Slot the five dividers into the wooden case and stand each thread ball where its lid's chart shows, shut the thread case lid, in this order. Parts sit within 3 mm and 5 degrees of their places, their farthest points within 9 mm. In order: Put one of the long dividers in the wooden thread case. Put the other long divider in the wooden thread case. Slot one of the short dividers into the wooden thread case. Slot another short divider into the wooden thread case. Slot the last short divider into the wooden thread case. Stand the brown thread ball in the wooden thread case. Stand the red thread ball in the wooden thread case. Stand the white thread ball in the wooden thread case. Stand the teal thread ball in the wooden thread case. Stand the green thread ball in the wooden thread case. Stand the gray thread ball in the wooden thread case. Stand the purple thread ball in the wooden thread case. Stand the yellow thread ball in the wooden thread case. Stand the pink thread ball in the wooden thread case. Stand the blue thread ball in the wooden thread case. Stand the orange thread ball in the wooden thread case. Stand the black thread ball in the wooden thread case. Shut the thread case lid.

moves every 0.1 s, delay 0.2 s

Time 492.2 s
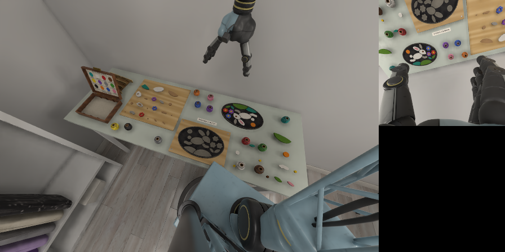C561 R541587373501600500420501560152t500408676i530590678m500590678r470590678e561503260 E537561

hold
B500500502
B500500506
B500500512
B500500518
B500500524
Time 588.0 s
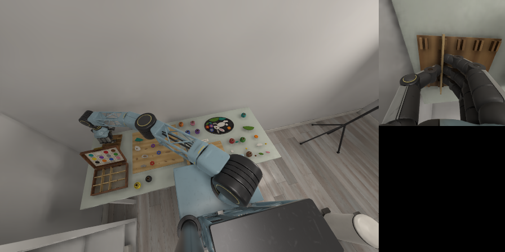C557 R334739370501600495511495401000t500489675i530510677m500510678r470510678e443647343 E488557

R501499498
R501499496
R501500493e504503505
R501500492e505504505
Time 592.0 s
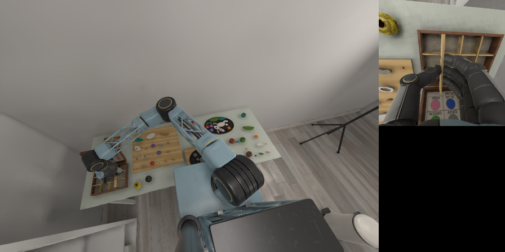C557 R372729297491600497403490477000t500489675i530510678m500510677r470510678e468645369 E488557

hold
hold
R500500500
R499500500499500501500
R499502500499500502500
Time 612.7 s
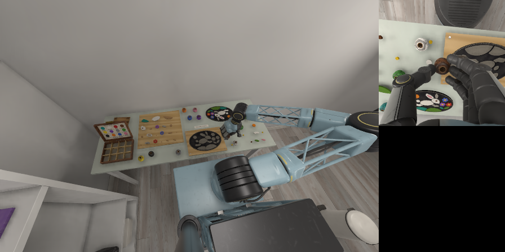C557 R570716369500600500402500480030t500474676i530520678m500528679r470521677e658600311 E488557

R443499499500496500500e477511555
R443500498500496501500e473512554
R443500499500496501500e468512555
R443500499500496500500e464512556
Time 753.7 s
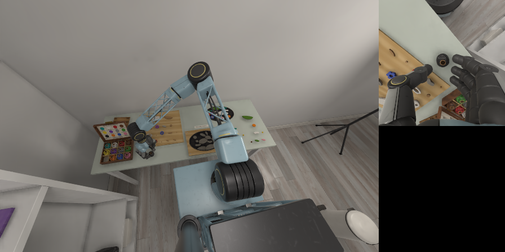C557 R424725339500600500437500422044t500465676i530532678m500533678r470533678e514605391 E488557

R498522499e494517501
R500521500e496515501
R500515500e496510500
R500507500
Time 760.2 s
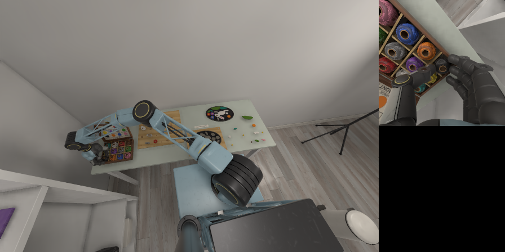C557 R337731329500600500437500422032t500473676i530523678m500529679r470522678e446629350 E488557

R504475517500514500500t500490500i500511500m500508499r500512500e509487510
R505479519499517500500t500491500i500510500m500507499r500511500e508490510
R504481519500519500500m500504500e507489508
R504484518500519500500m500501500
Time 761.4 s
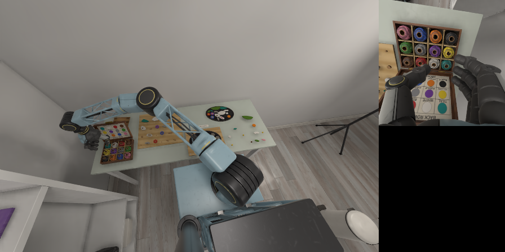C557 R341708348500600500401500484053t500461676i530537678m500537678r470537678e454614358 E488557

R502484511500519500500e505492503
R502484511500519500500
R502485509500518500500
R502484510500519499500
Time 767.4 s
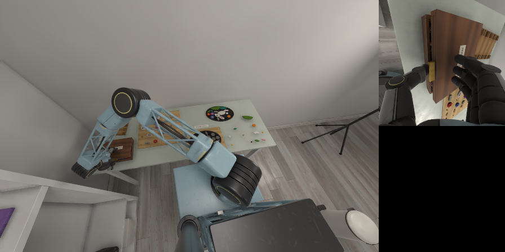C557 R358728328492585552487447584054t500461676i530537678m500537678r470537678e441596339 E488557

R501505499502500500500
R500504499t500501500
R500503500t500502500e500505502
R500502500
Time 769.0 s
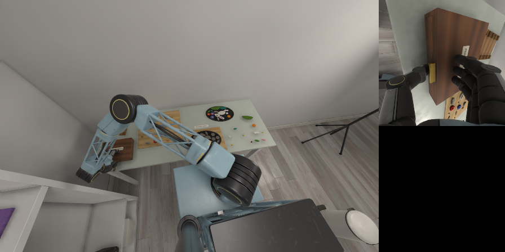C557 R358734327491582556487443581053t500461676i530537678m500537678r470537678e438601335 E488557

hold
hold
R501498494t500496500i500504500m500503500r500504500
R502495489t500493500i500507500m500507500r500507500
R503488484497500499500t500493500i500507500
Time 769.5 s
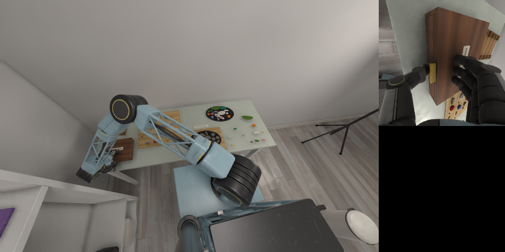C557 R358734327491582556487443581053t500461676i530537678m500537678r470537678e438601335 E488557

R503482484493500499500
R502473487488500498500e516484518
R502465490485500497500e522482525
R501457495484500497500e526478527
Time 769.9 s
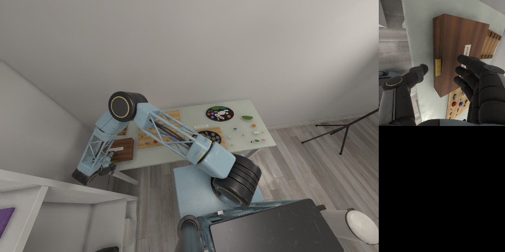C557 R359727320492587549486450586067t500454676i530544678m500544678r470544678e441596337 E488557

R501454499486500498500e526478525
R500458501489500498500e523481520
R500465502491500498500e517487515
R499475502494500499500
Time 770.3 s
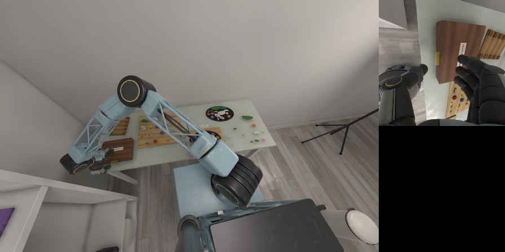C557 R360712318494594533485466593067t500454676i530544678m500544678r470544678e448589345 E488557

R500484502496500499500
R501492501
R500497501
hold
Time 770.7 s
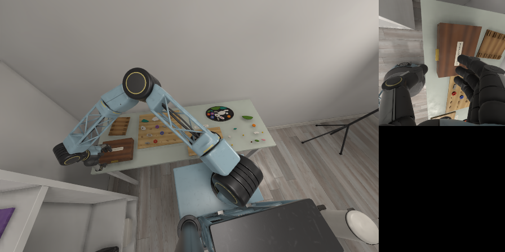C557 R360703319496597526484474595067t500454676i530544678m500544678r470544678e454584349 E488557

R500500500
hold
hold
hold
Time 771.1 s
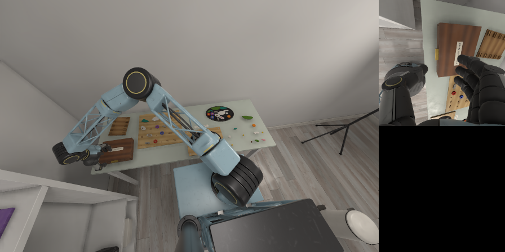C557 R360703319496597526484474595067t500454676i530544678m500544678r470544678e454584349 E488557

hold
hold
hold
hold
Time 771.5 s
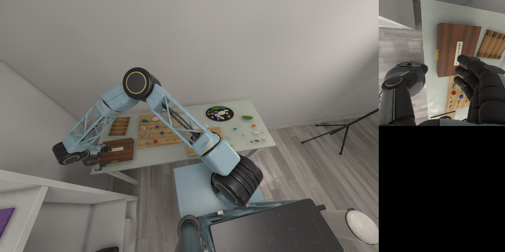C557 R360703319496597526484474595067t500454676i530544678m500544678r470544678e454584349 E488557

done
